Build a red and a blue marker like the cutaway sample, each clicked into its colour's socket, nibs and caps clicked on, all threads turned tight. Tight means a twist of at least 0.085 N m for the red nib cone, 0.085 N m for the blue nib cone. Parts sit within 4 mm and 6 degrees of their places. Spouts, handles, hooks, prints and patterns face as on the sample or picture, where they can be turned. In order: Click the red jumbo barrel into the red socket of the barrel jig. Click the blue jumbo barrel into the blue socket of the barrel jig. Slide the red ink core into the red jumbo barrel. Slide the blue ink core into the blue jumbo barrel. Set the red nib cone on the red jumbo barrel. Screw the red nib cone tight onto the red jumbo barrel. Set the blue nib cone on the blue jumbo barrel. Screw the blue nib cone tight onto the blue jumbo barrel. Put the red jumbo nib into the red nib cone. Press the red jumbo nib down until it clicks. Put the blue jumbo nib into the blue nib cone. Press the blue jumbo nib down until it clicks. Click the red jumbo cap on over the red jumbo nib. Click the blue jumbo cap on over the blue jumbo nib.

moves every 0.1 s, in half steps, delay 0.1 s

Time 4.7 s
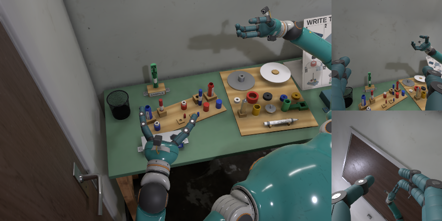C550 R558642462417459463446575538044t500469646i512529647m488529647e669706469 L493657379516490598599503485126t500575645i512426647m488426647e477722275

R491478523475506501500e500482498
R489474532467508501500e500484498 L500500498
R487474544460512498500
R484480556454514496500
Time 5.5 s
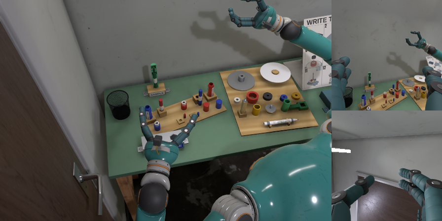C550 R552636483411454507454588494044t500469646i512529647m488529647e669698468 L493657379516490598599503485126t500575645i512426647m488426647e477723275

R487560573432524475500e504474493 Le503496496
R493578564428524473500e502472492
R499602553427522466500e504472491
R511606535430522463500
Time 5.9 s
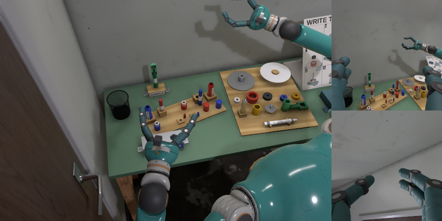C550 R549652499409484539466582455044t500469646i512529647m488529647e670693466 L493657379516490598599503485126t500575645i512426647m488426647e477722274

R523620519433522459500
R536626503438520456500e508478489
R567618504435528460500e521470480
R601600507429540469500e535466469
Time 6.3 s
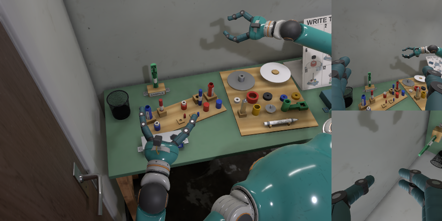C550 R556679503420534549478560423044t500469646i512529647m488529647e673687463 L493657379516490598599503485126t500575645i512426647m488426647e477722274

R620586505427548479500e545472462
R620572494432548484500e544482464
R610562482440544485500e540488467
R593550475448536487500e532492472
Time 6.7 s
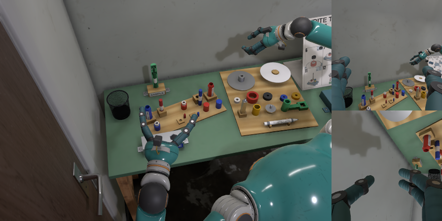C550 R582698503445570545456521413044t500469646i512529647m488529647e683683455 L493657379516490598599503485126t500575645i512426647m488426647e477722274

R577540473455530491500e525496477
R560530476465524493500e520498482
R543520480475518495500
R525512487484512497500
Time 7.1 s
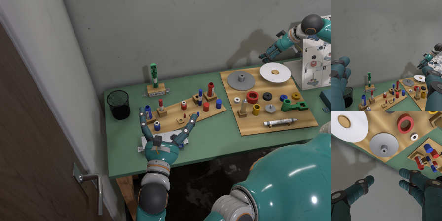C550 R598706497458585532438499421044t500469646i512529647m488529647e688683451 L493657379516490598599503485126t500575645i512426647m488426647e477722274

R511506494
R502502498498500498500
hold
hold
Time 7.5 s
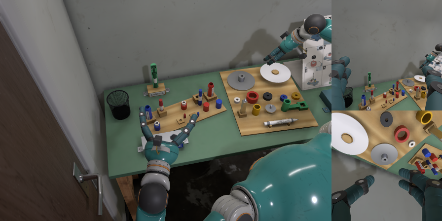C550 R601707495461587529435496424044t500469646i512529647m488529647e688683450 L493657379516490598599503485126t500575645i512426647m488426647e477722274

hold
B500503506
B501509520
B503516537
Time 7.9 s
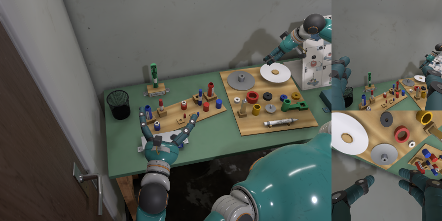C550 R599708495460587528436496423044t500469646i512529647m488529647e684683452 L492657377514490598599503486126t500575645i512426647m488426647e477722271

R494498499500500500500 B504523551
B504528561
B503530565
B503529564
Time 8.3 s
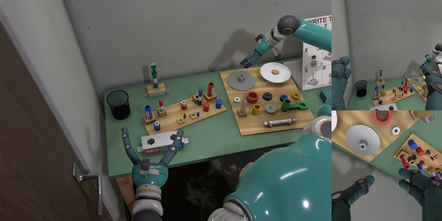C550 R565707490456587521450496414044t500469646i512529647m488529647e654683461 L479657356498490599600503502126t500575645i512426647m488426647e482722247

B503526557
R502500500 B503521546
B502514531
B501505513
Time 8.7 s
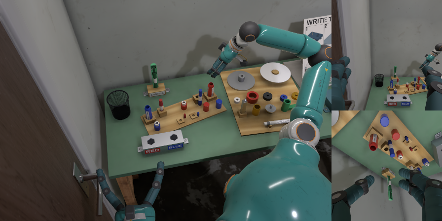C550 R532707478453587514464496407044t500469646i512529647m488529647e629683464 L469657332482490598598503518126t500575645i512426647m488426647e489722227

hold
hold
hold
hold
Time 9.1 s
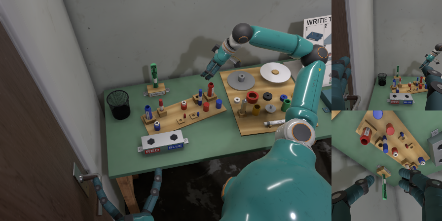C550 R531707477453587513465496406044t500469646i512529647m488529647e629683464 L469657331481490598598503519126t500575645i512426647m488426647e490722227

hold
hold
hold
R505514507
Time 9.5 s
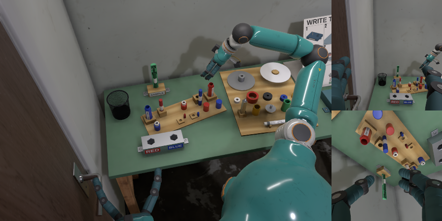C550 R531707477453587513465496406044t500469646i512529647m488529647e629683464 L469657331481490598598503519126t500575645i512426647m488426647e489722227

R509530514
R517552528
R523572537
R526582542
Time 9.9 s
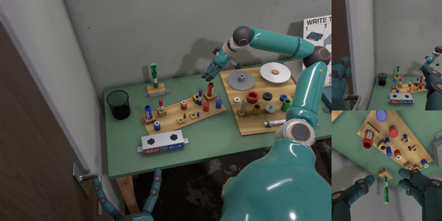C550 R533716481453587513465495406044t500469646i512529647m488529647e633686463 L469657331481490598598503519126t500575645i512426647m488426647e489722227

R526578540
R520560531
R512538521500500498500
R506518509
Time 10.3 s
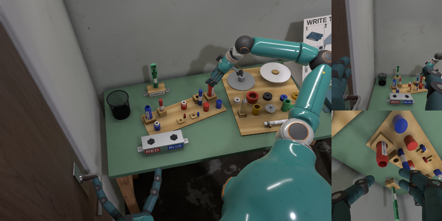C550 R538731489453587513465495406044t500469646i512529647m488529647e638688462 L469657331481490598598503519126t500575645i512426647m488426647e489722227

hold
hold
R500500500
R500502500
R500512500
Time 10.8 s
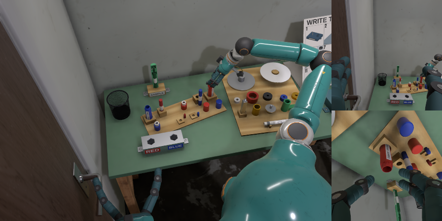C550 R539732490454588513465496406044t500469646i512529647m488529647e638688461 L469657331481490598598503519126t500575645i512426647m488426647e489722227

R500524500498502502500
R500536500
R500542500500500500500
R500538498
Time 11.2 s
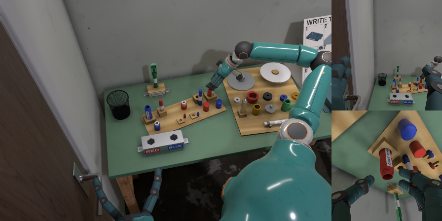C550 R539740490453588513465495407044t500469646i512529647m488529647e638689462 L469657331481490598598503519126t500575645i512426647m488426647e489722227

R500528500
R502516500
hold
hold
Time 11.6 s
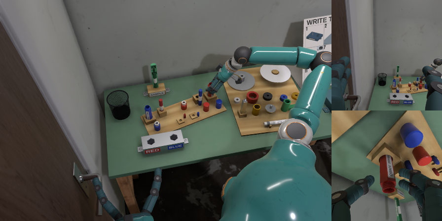C550 R539743490453588513465495407044t500469646i512529647m488529647e638689462 L469657331481490598598503519126t500575645i512426647m488426647e489722227

hold
Rt500505500i500495500m500495500
hold
Rt500505500i500495500m500495500
Rt500505500i500495500m500495500
Rt500505500i500495500m500495500
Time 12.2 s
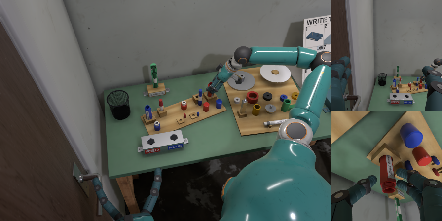C550 R539743490453588513465495407033t500474646i512524647m488524647e638689462 L469657331481490598598503519126t500575645i512426647m488426647e489722227

Rt500505500i500495500m500495500
Rt500505500i500495500m500495500
Rt500505500i500495500m500495500
Rt500501500i500495500m500499500
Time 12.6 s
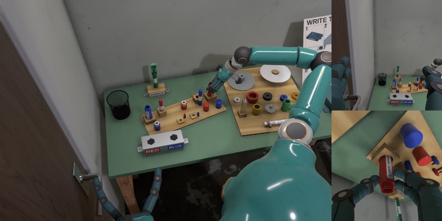C550 R539743490453588513465495407023t500479646i512519647m488520647e638689462 L469657331481490598598503519126t500575645i512426647m488426647e489722227

Rt500503499i500498499m500498499
Rt500506497i500496498m500495498
Rt500510496i500494497m500493497
R500496500
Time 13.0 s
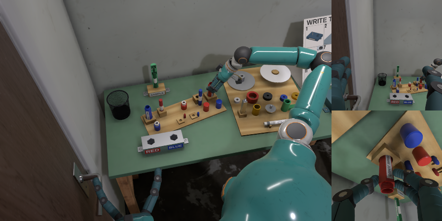C550 R539743490453588513465495407022t500480645i512518646m488519647e638689462 L469657331481490598598503519126t500575645i512426647m488426647e489722227

R500488500m500493498
R500474500
R498458500
R498454502
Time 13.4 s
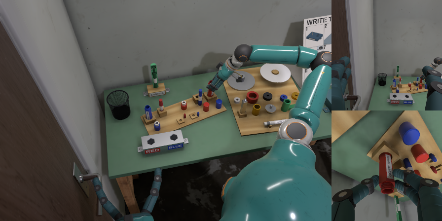C550 R539738490453587513465495407022t500480645i512518646m488519646e638689461 L469657331481490598598503519126t500575645i512426647m488426647e489722227

R500462500
R500476500
R500490500
hold
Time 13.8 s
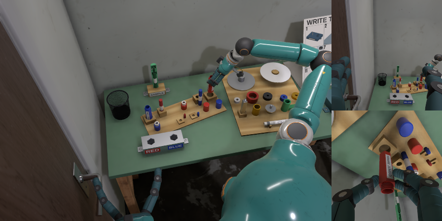C550 R539732490453588513465495407022t500480645i512518646m488519646e638688461 L469657331481490598598503519126t500575645i512426647m488426647e489722227

hold
R500486500500498500500
R500466502500496498500
R500440502500492498500
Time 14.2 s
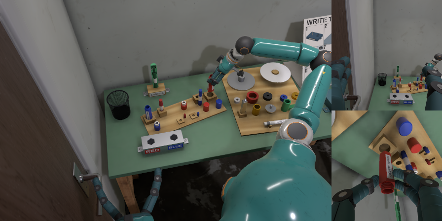C550 R539729490454588512466495406022t500480645i512518646m488519646e637688462 L469657331481490598598503519126t500575645i512426647m488426647e489722227

R496422497500488498500
R483416484501482496500
R467426471501478496500e452480516
R449462452501474496500e448480516
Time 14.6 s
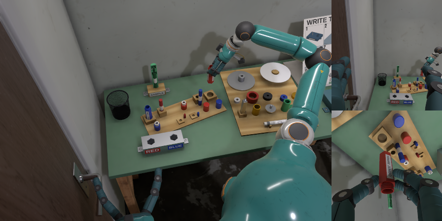C550 R535712486454589507478496402022t500480645i512518646m488519646e630685464 L469657331481490598598503519126t500575645i512426647m488426647e490722227

R433496437501470496500
R427520430499472496500
R425524429498472498500
R425528429500472498500
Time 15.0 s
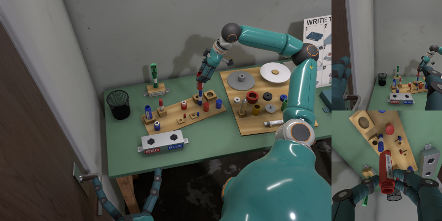C550 R520714471457590497500497400022t500480645i512518646m488519646e617683468 L469657331481490598598503519126t500575645i512426647m488426647e489722227

R427526430500472500500
R427526430500472500500e429492508
R427526430500474500500e423494504
R425524429500474502500e424500502
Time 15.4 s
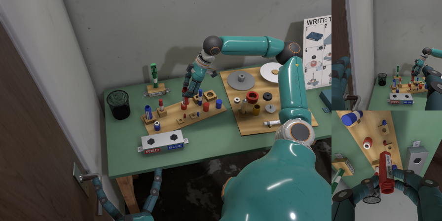C550 R504719456459591489521497402022t500480645i512518646m488519646e601681470 L469657331481490598598503519126t500575645i512426647m488426647e489722227

R427528430498472502500e422506500
R427526430500472502500e417506495
R427528430500472502500e414508490
R427526430497474504500e415514486
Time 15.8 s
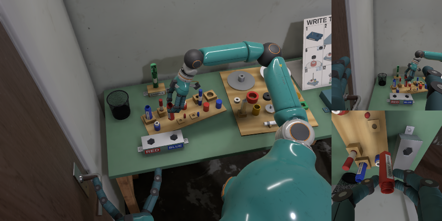C550 R488726440462590479541497409022t500480645i512518646m488519646e583683469 L469657331481490598598503519126t500575645i512426647m488426647e490722227

R427526430497474504500e416518482
R432524435499474504500e421514477
R439518442499478504500
R456518456499484504500
